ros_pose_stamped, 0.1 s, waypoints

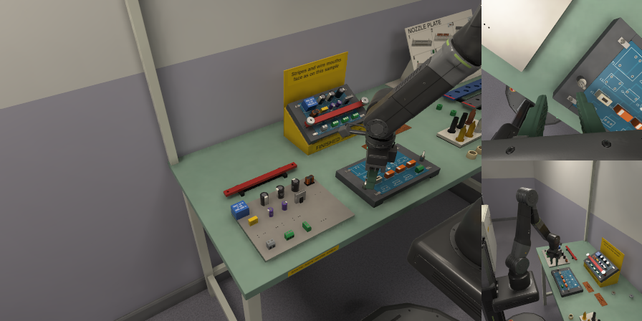R 344 91 78, 0 -1 -100, 67 -74 1, 37. Base. Camera -99 684 693, 72 -33 -61, -48 -88 -8
pose: {position: {x: 0.3443, y: 0.0906, z: 0.0781}, orientation: {x: 0.932, y: 0.361, z: 0.001, w: 0.003}}
gripper: {position: 0.0367}
base: {forward: 0.0000, left: 0.0000, turn_left: 0.000}

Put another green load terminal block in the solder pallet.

pose: {position: {x: 0.3455, y: 0.1218, z: 0.0776}, orientation: {x: 0.906, y: 0.423, z: 0.002, w: -0.001}}
base: {forward: 0.0002, left: 0.0003, turn_left: 0.000}
